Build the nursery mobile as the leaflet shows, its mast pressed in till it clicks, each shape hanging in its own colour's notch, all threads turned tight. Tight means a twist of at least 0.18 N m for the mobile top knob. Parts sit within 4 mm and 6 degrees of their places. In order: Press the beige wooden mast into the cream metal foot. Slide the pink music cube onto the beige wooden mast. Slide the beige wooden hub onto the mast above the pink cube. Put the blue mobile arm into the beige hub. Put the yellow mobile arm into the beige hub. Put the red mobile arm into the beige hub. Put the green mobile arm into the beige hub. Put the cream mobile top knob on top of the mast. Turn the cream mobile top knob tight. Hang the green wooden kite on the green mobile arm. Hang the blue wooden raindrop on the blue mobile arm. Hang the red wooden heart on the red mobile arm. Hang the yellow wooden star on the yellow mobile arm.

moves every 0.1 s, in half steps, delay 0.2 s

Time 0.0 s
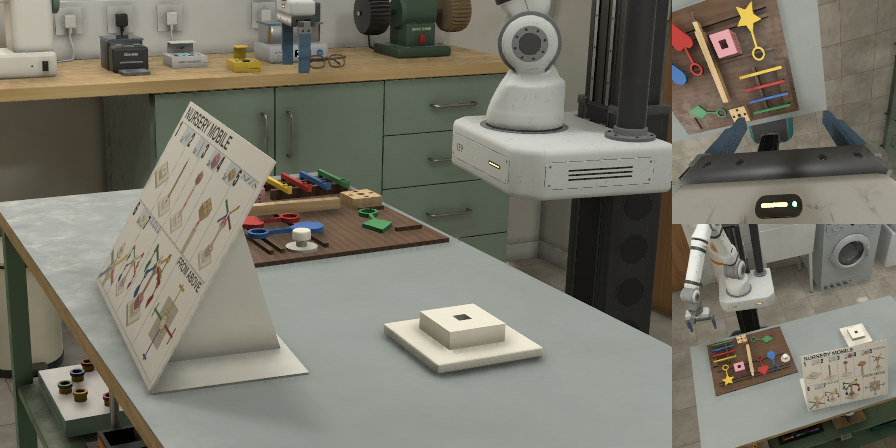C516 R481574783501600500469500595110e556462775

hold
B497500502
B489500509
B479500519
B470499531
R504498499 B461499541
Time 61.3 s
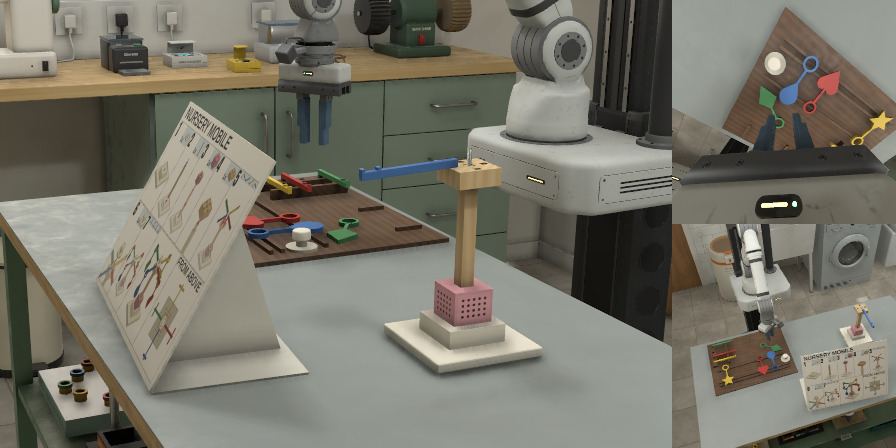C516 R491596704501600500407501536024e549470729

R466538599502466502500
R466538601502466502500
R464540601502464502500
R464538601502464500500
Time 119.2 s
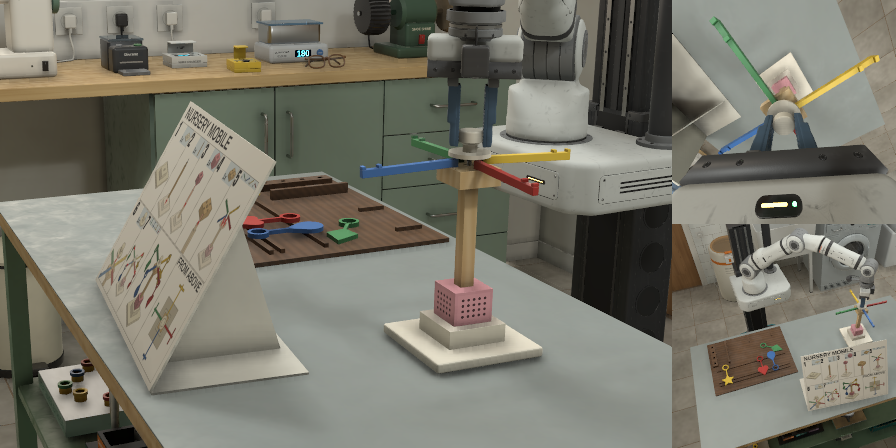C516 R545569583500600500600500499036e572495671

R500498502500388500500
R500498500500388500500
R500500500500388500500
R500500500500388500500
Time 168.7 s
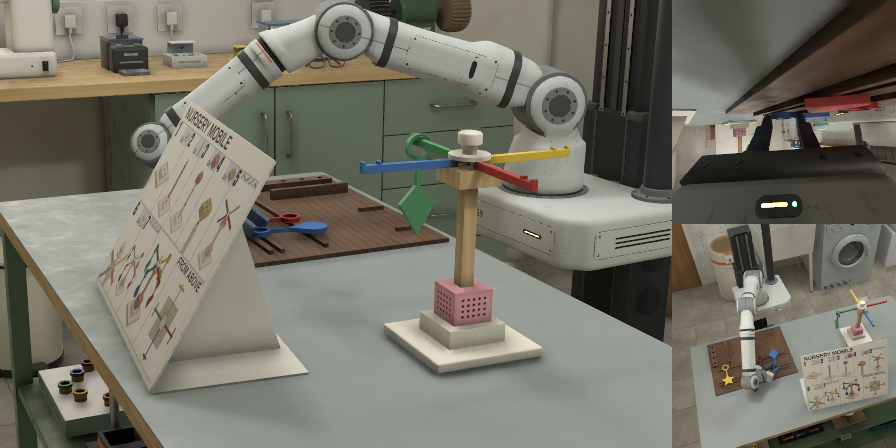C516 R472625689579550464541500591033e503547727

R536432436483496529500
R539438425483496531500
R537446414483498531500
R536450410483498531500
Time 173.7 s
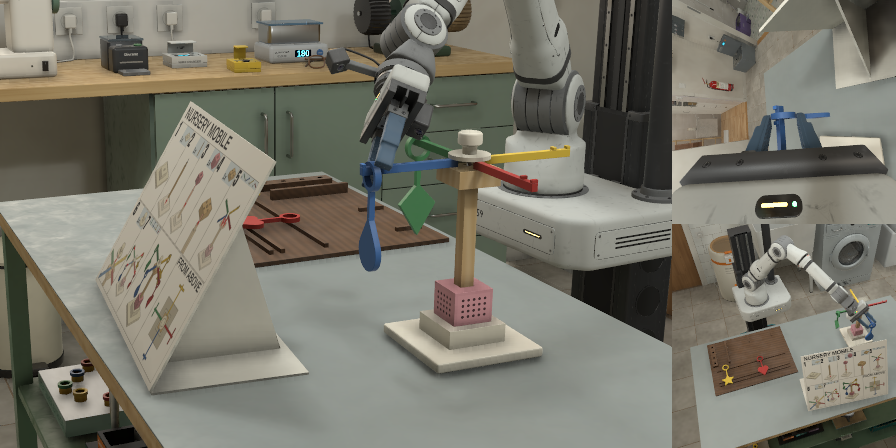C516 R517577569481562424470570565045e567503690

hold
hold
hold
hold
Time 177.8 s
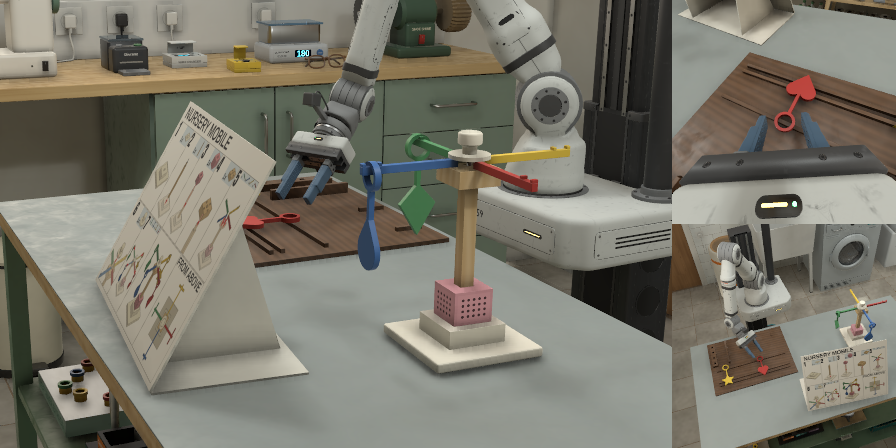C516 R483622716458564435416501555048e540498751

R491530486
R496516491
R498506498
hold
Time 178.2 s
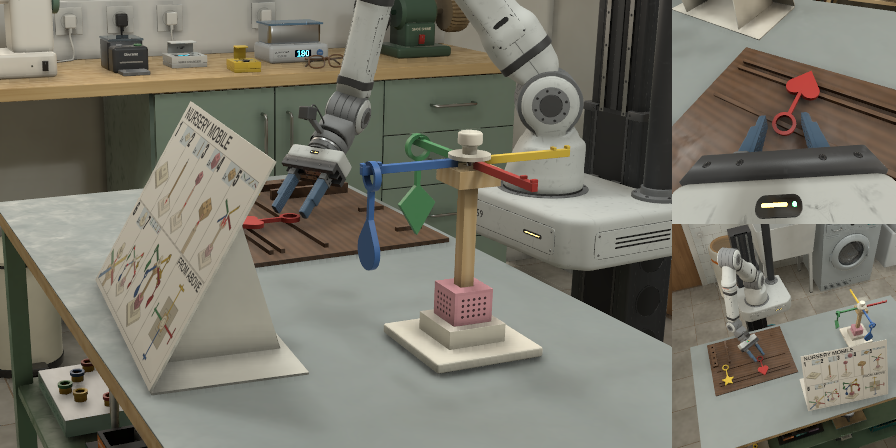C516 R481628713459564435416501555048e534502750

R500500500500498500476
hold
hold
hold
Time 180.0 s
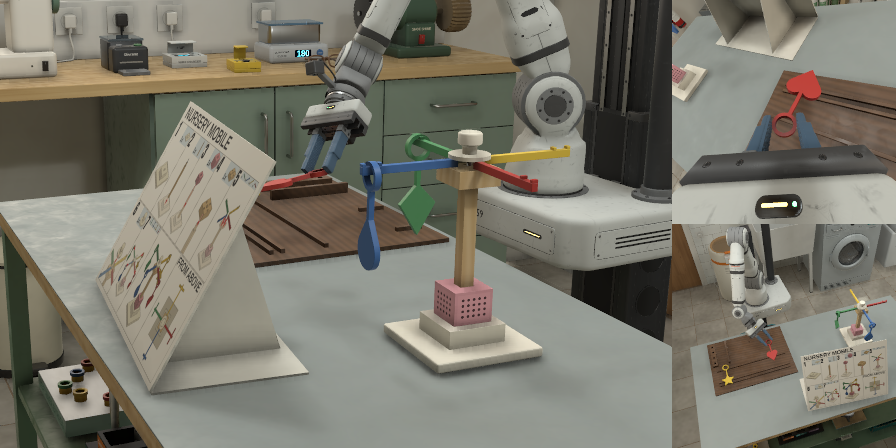C516 R496604699473567431421526556035e560487744

R577460429498506473500
R579462427498506471500
R581466428500508471500
R579468427502510474500
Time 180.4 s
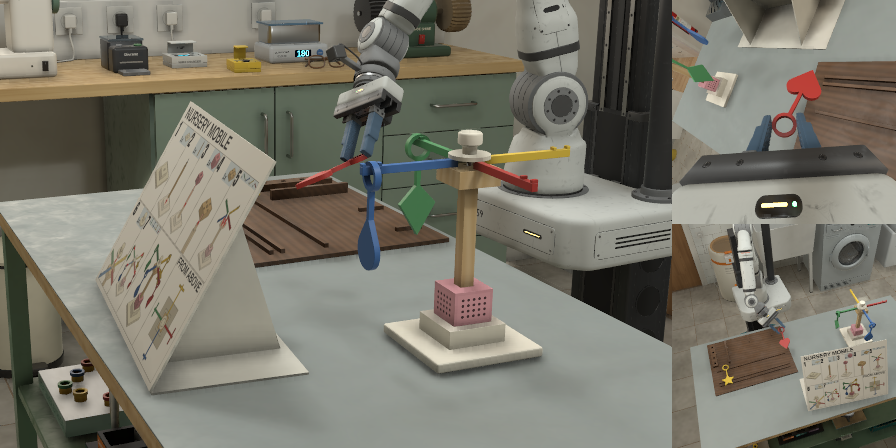C516 R515594682485571431433544559035e581482741

R579468427502510474500
R580470425504510474500
R578472425505512477500
R578472425505514477500
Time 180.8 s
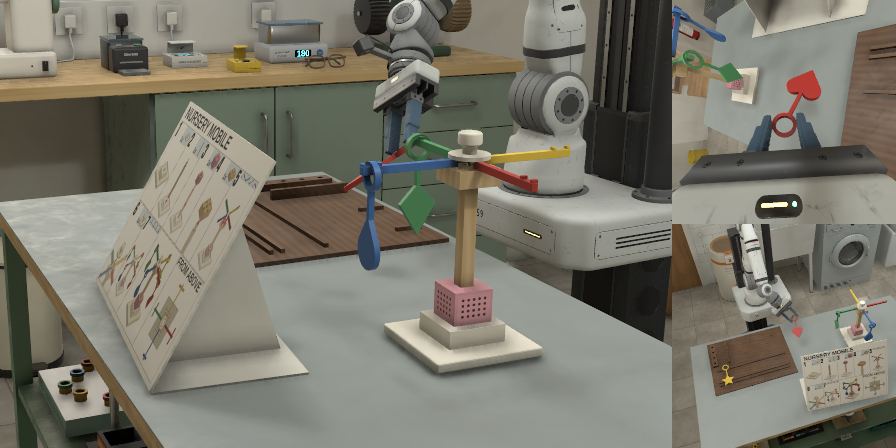C516 R532588666494575434447554565035e592481744

R580472425505514477500
R578474423505514477500
R577476421505516479500
R577476421507518479500
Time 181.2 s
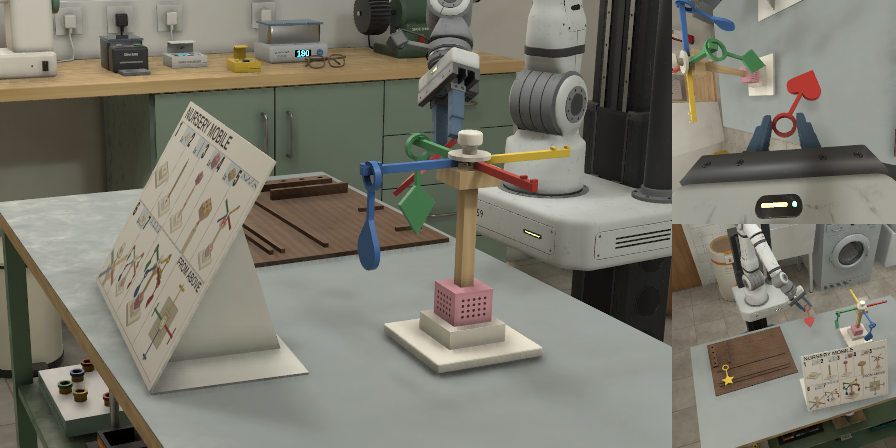C516 R549582650500578438463558573035e595481746

R577476421506520481500
R575476418506520481500
R571478417506520483500
R570480415506522483500
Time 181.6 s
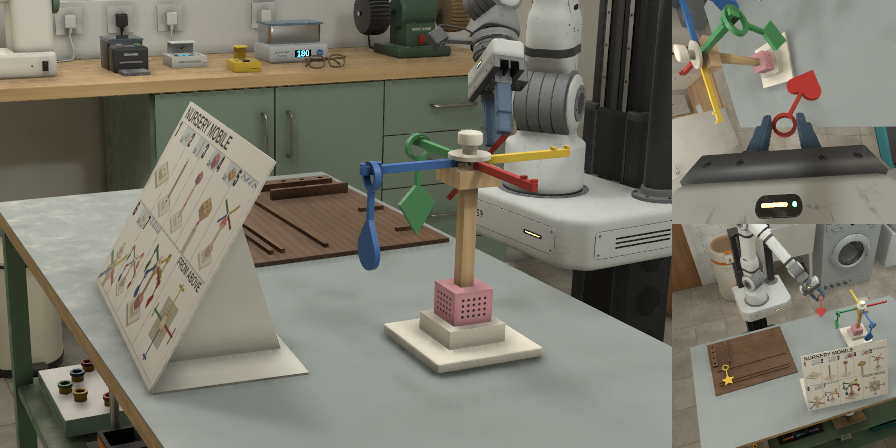C516 R563578636501581442480557579035e594481743

R568480413506524483500
R566480412503526484500
R563482409501526486500
R557482406501526486500
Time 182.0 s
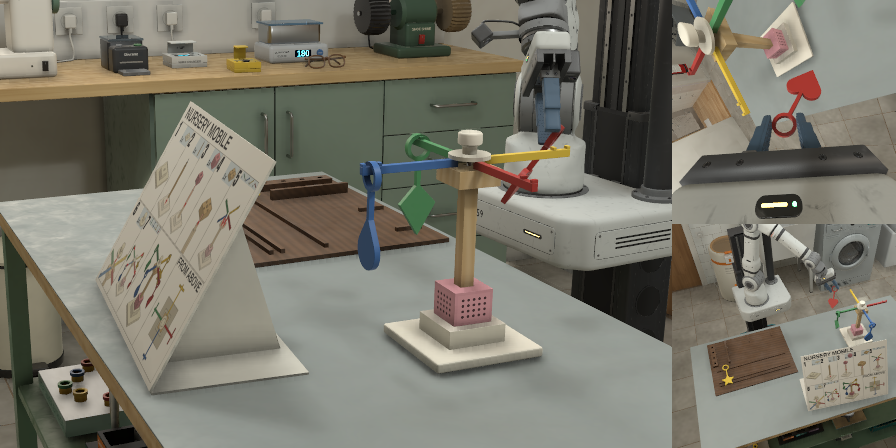C516 R579573615501584446503554584035e593482729

R550484402499528485500
R543488399497528487500
R531490394495528487500
R518492391493530486500
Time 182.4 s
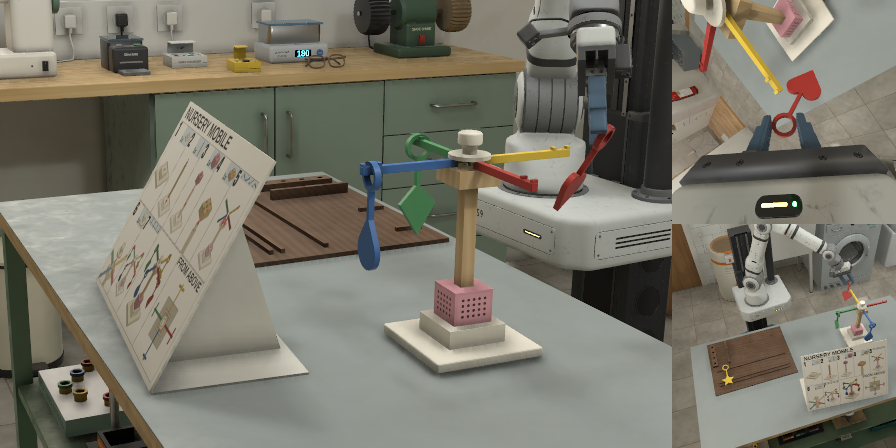C516 R590570594498584446525553581035e594486713

R497498391491530486500
R480502393487530485500
R459508399485528484500
R441512405483528482500
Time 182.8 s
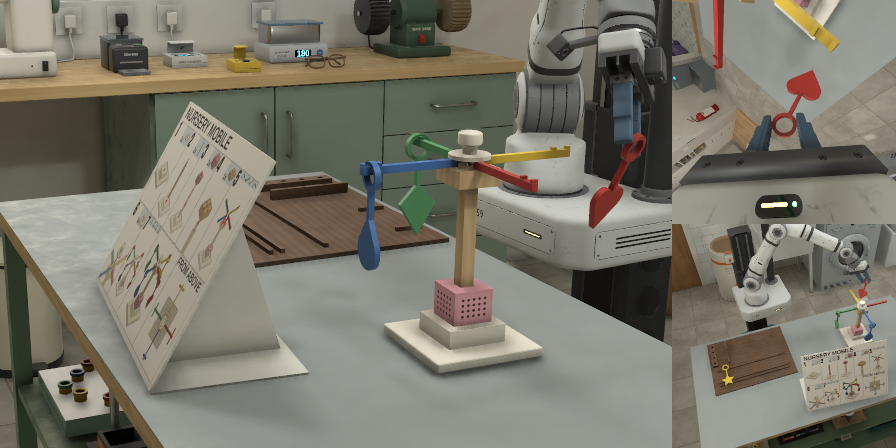C516 R590569571494581442547554570035e595495694

R425514414482528480500
R418516425480528479500
R416516436480524479500
R421516448482522480500
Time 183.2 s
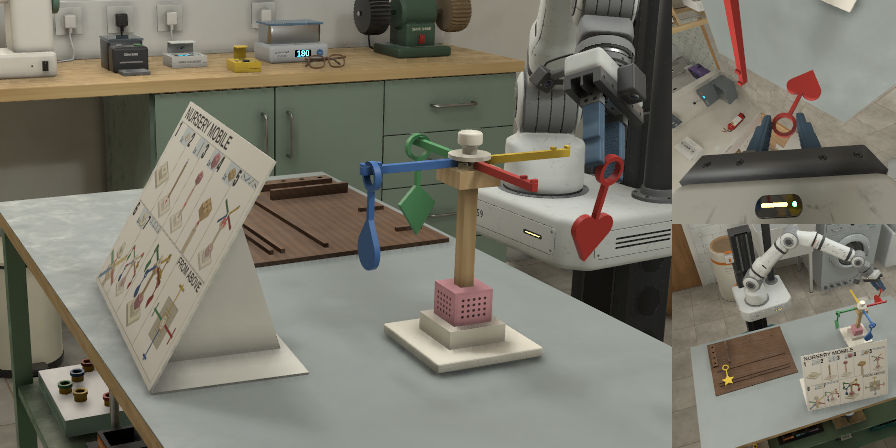C516 R578572554492576435565553554035e591502684

R438512464485516484500
R460508479490510490500
R481502492
R494500499
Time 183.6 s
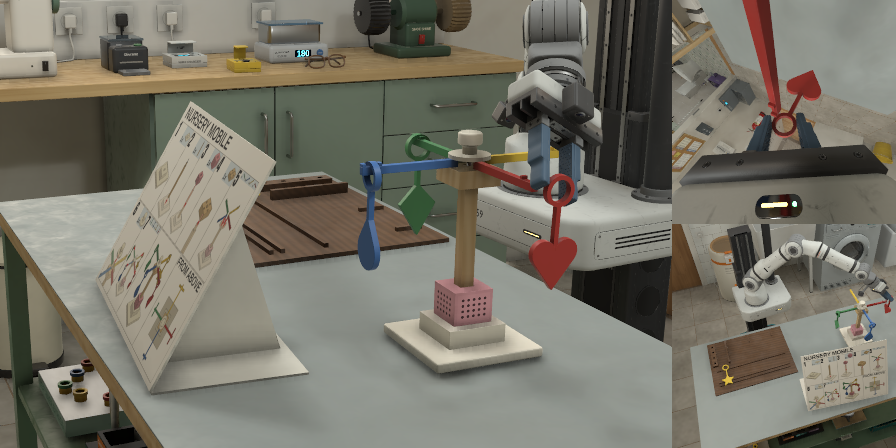C516 R563575544492568427579549537035e583511675

hold
R500500502498500500500
hold
R500500500500500500500
R500498500
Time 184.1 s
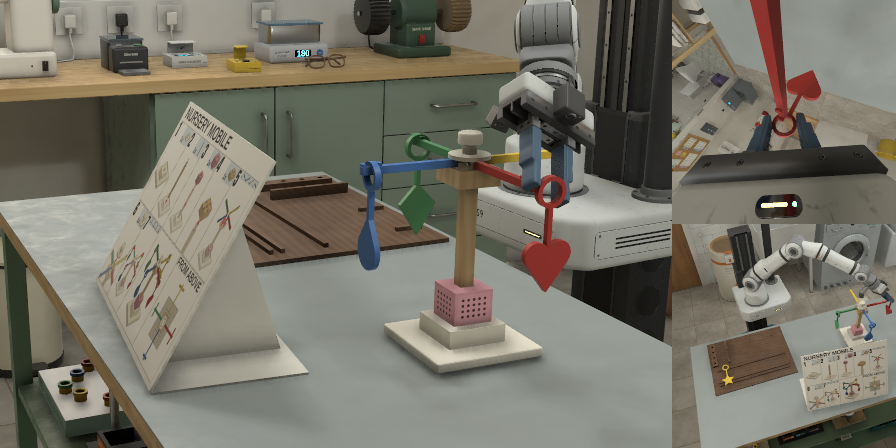C516 R563576543492567426579549536035e582511675

hold
R500500502
R495500511
R491500523
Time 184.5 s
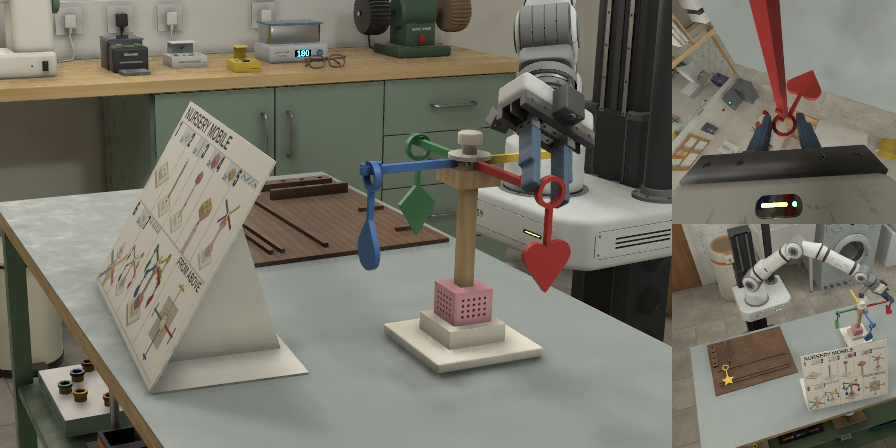C516 R562575543492567427579549536035e582511675

R485498532
R482498535
R484500533
R488500526
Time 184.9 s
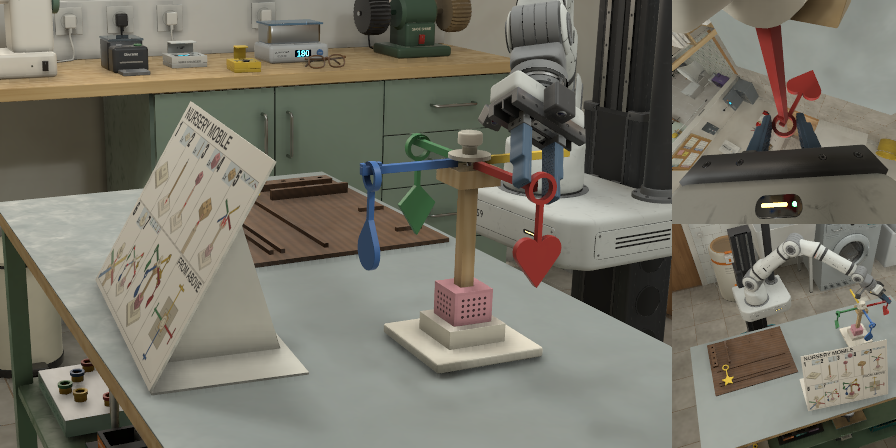C516 R560575548492567427579549536035e582508678

R495504515
R497506503
R500508500
R500508500
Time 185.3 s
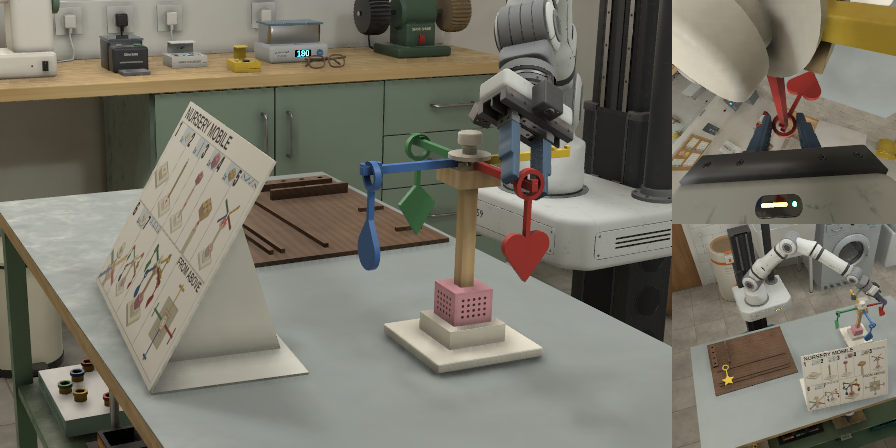C516 R558576553492567427579549536035e581505682

R500508500
R500508500
hold
hold
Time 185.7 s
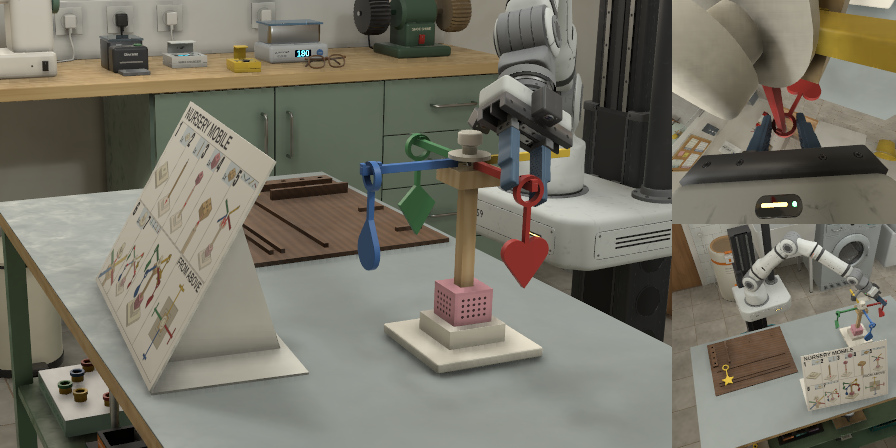C516 R558578553492568427579549537035e581505681

hold
R500500500500500500514
hold
hold
hold
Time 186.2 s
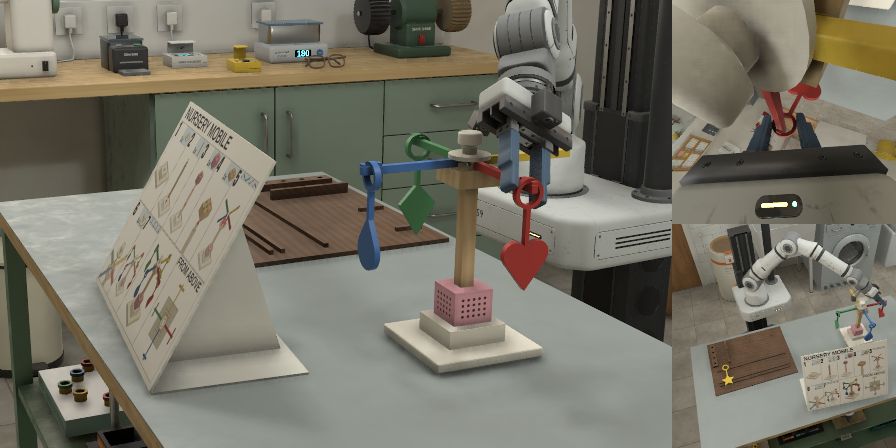C516 R558578553492567427579549537042e581505681

hold
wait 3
R502488511
R503476525
R501458549500502500500
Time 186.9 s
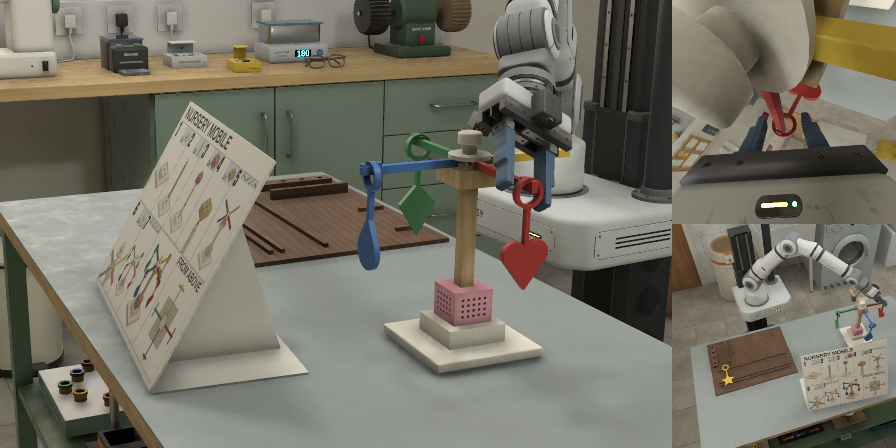C516 R558578554492568427579549537049e581505682

R499444569500504498500
R492440584501506496500
R482444592501508496500
R471454594503508497500
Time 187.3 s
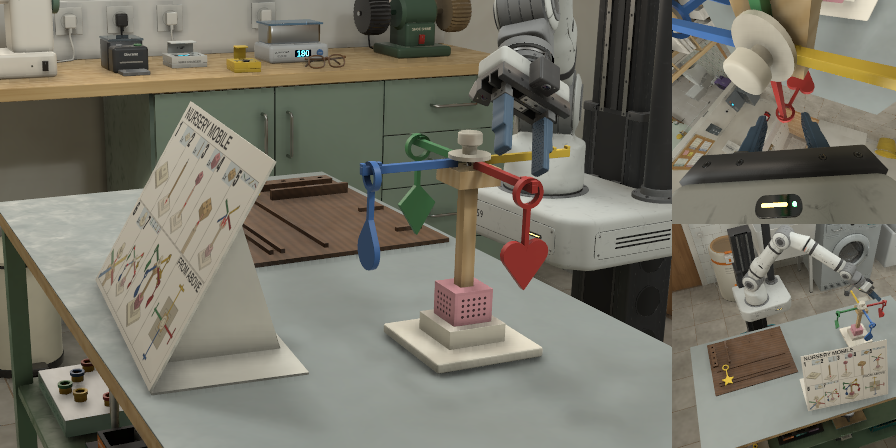C516 R558568565491567427580548535049e583498691

R465462597503508497500
R458472597503508497500
R452480598503508497500
R448490599503510497500
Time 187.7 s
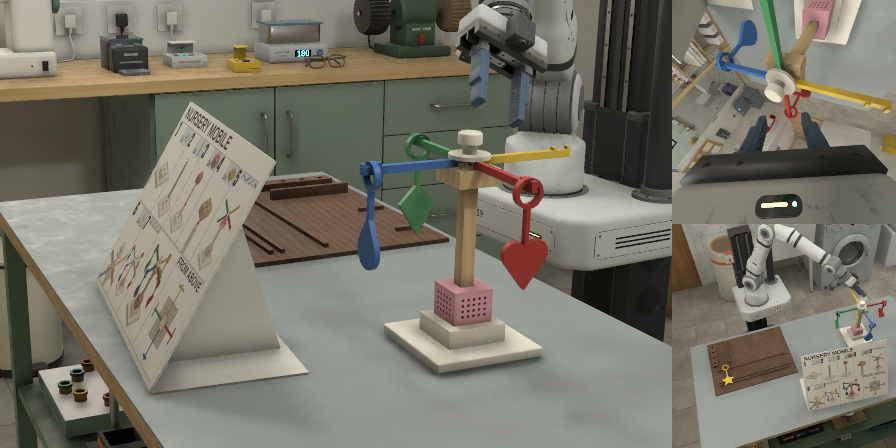C516 R552559585489568428584546530049e584488709

R446498599501510496500
R444506596501512496500
R443514594503512497500
R441522593503512495500
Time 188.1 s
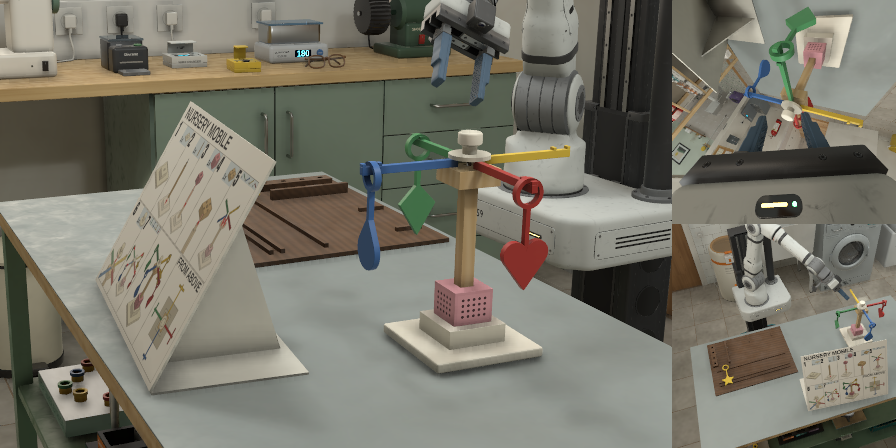C516 R540557609485569429587543523049e587483729

R439526591503514495500
R439530591503514495500
R441536590503516495500
R441540590503516495500
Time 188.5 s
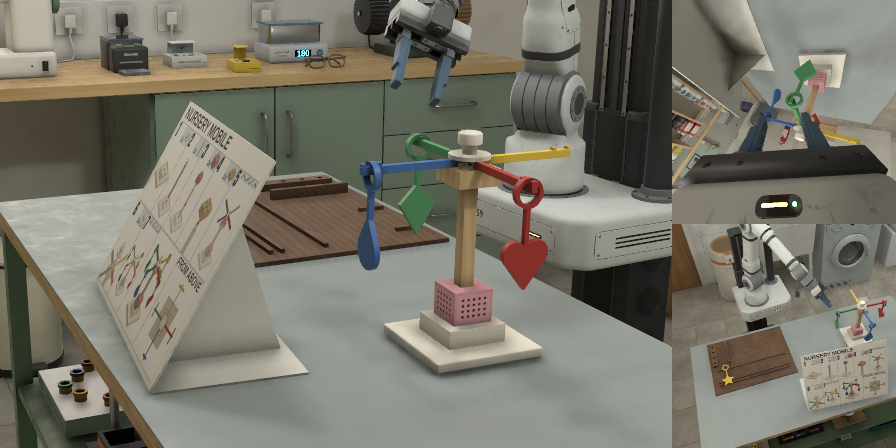C516 R527562629482571432591539516049e589481737

R442542588504518493500
R442544588504520493500
R444546588504520493500
R444548588504520493500
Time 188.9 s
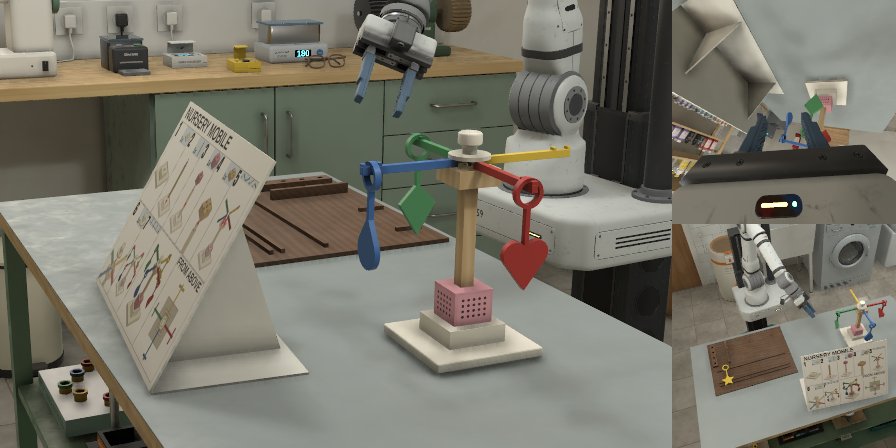C516 R517570646478573435594534506049e589481739

R444548586504522491500
R446550587504522491500
R448550589504524491500
R447550591504526491500
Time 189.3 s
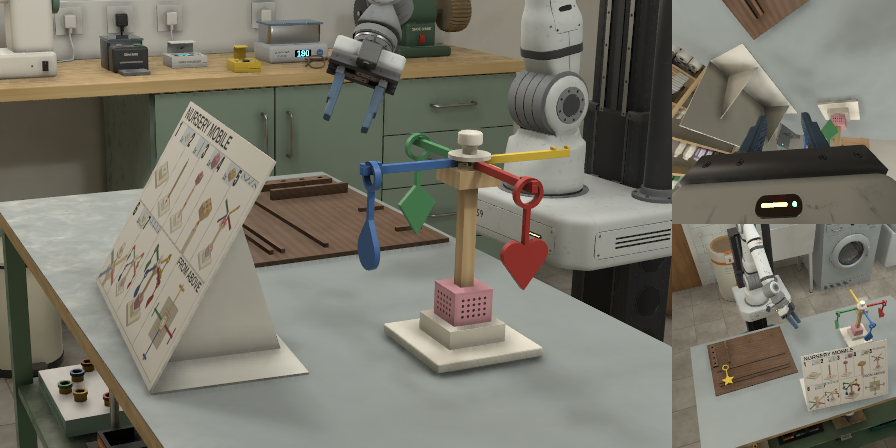C516 R504581667472576441596527490049e585481740

R450548589502526490500
R450550589503526488500
R451548592505528489500
R451546592505528489500
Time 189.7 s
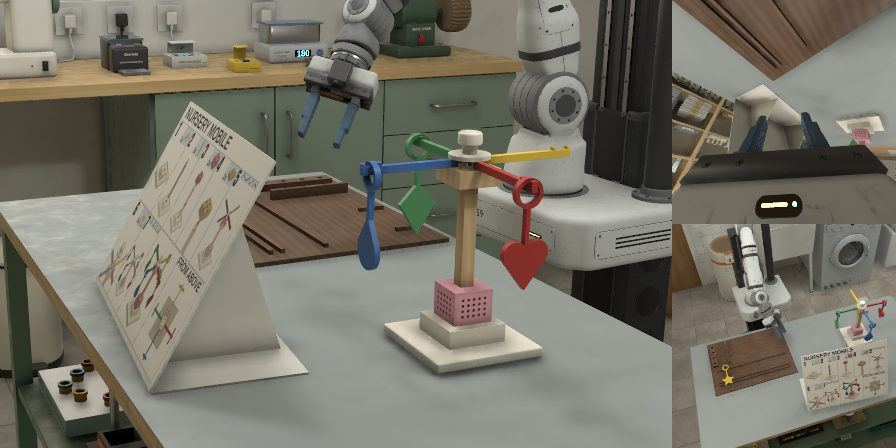C516 R493591686468579447594520473049e577483740

R453546594505530487500
R453546594505532487500
R455544595505532489500
R456542597505532489500
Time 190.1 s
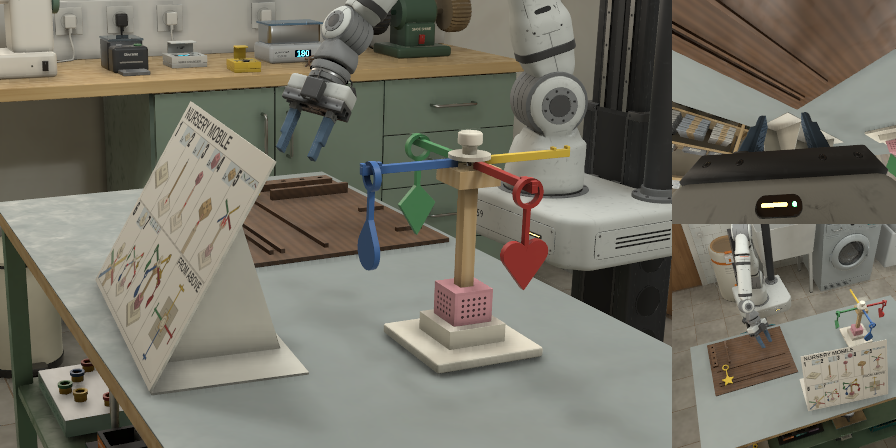C516 R483601706466583457587512453049e567485742

R456540599505532487500
R456540599505532487500
R458538597505534487500
R458536597505534487500
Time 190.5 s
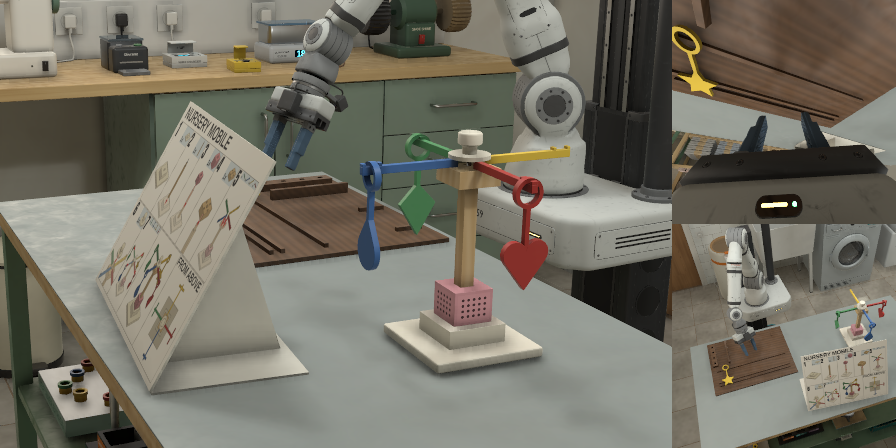C516 R475609725465587466577506436049e559488745

R460536600505534485500
R462534598505534487500
R466528591505532489500
R475520568502524490500
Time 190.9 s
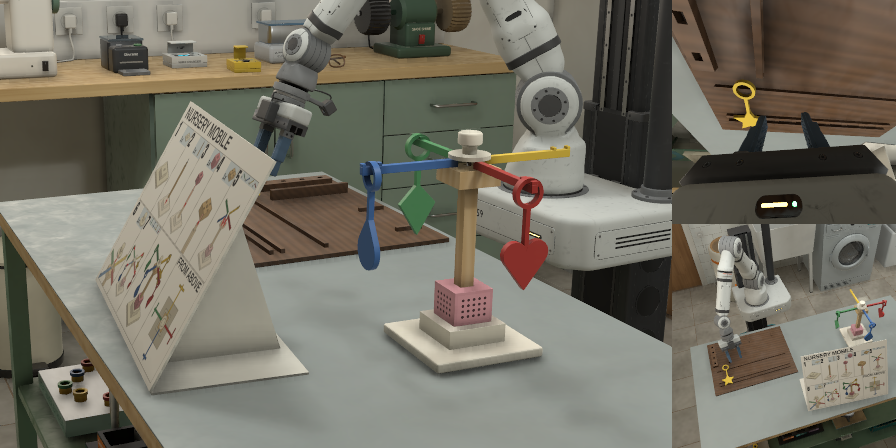C516 R466617746468592477559501419049e548493751

R482514543501514494500
R491506521502508498500
hold
hold
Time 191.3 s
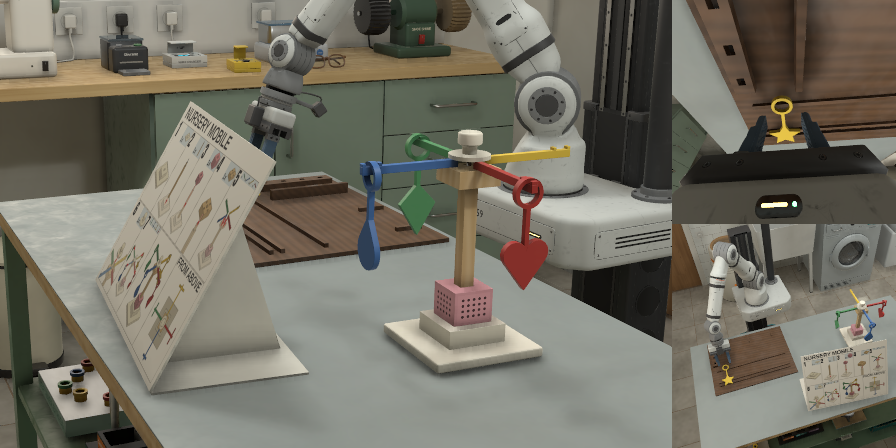C516 R461622759470594484545499411049e541498757

hold
R498506498
R498516498
R495530497
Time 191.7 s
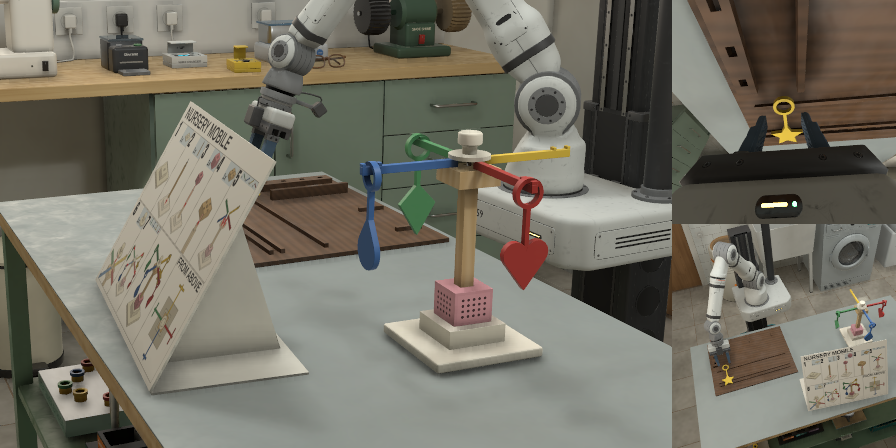C516 R461622759470594484545499411049e541498757

R495536495
R495532497
R496520499
R498510500
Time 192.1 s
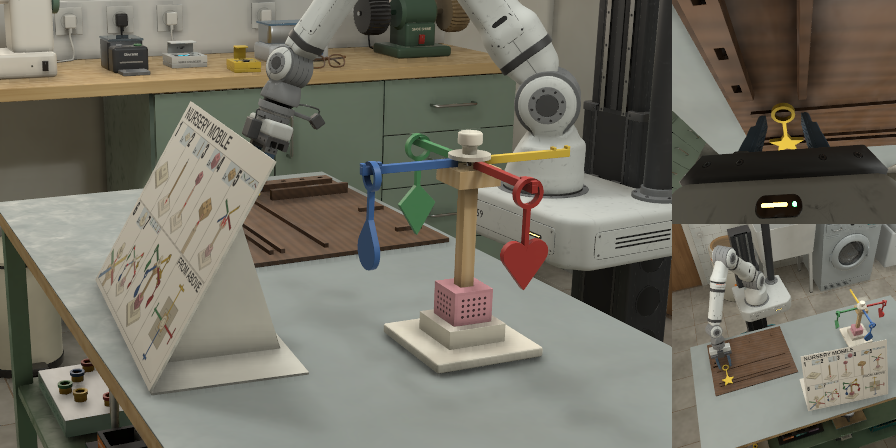C516 R460629758470594484545499411049e536501757

hold
hold
R500498500500500498476
hold
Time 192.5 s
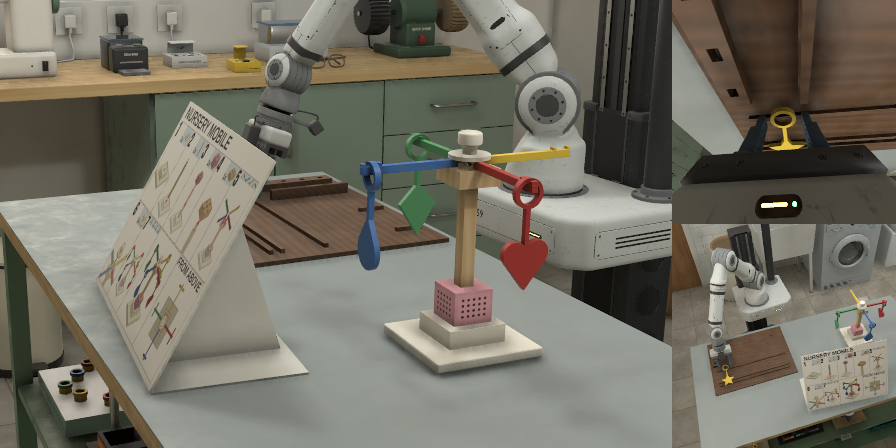C516 R460630758470594484545499411049e535502757

R500500500
hold
hold
hold
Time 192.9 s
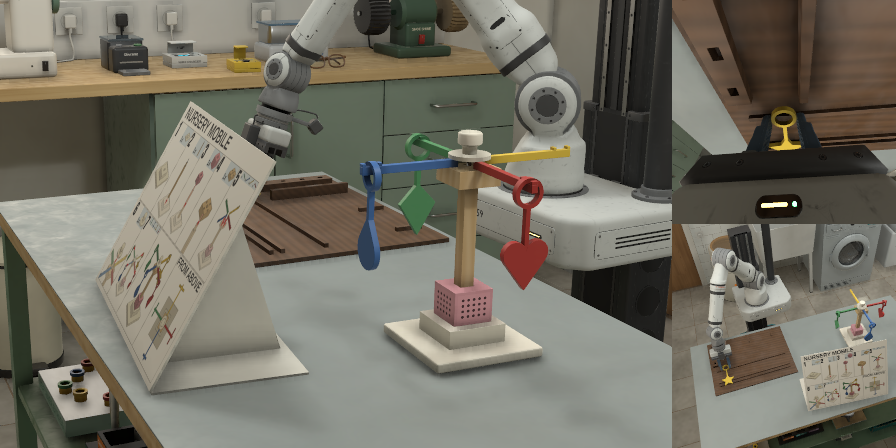C516 R460630758471594484545499411035e535502757

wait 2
R502486500500498500500
R502468498500496500500
R506452493502484498500
R511446486505472495500
R521444478506466493500
